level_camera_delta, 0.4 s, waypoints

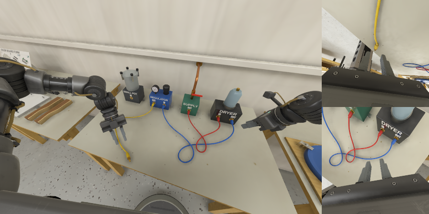R 398 402 298, -20 90 38, 89 0 46, 26. L -203 498 273, 28 80 -52, 88 0 48, 31. Base. Camera 1433, 0 70 72, 100 0 0

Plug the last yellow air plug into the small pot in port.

R500500500 L527567460496498497500 B500500500
